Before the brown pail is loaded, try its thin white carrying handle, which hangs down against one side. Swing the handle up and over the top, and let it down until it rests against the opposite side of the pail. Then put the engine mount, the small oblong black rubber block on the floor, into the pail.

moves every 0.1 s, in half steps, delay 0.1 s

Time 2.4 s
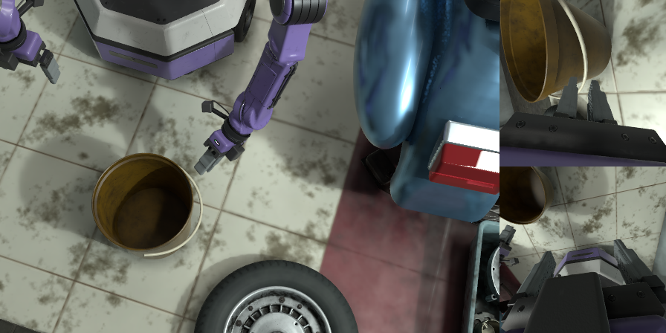C571 R394794401500600500405500531094e349742472 L475879376443571458553570548020e526759421

L494510494499496504500
hold
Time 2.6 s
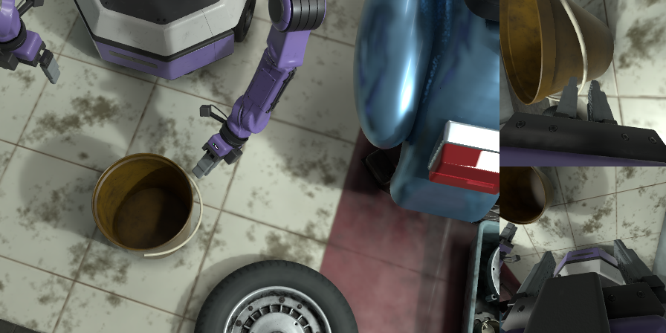C571 R394794401500600500405500531094e349742472 L474881375443570457551571549020e526763419

hold
hold
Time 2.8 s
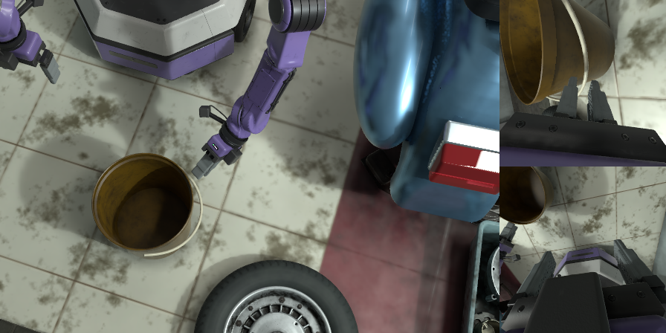C571 R394794401500600500405500531094e349742472 L474881375443570457550571549020e526764419

L494514496
L489526491
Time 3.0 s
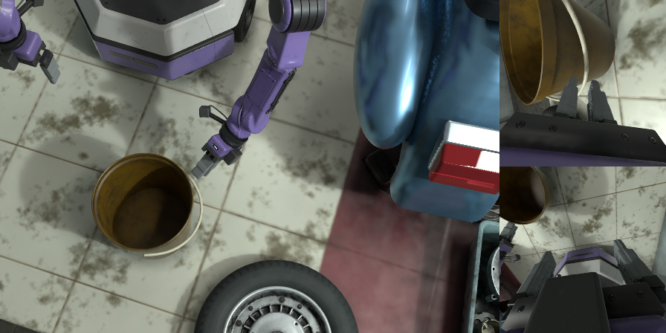C571 R394794401500600500405500531094e349742472 L474881375442570457550572549020e526764419

L482536485
L477538483
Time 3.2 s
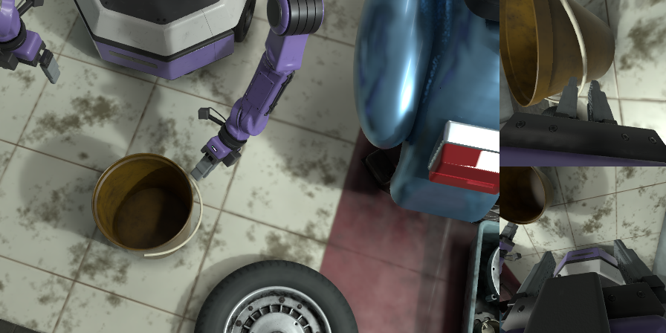C571 R394794401500600500405500531094e349742472 L473884374442570457550572549020e525766419

L480534484
L480528486
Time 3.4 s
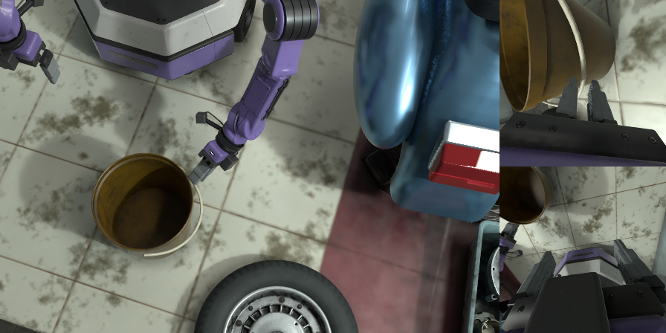C571 R394794401500600500405500531094e349742472 L471887372442569457550572549020e523769417

L486518490
L491510493
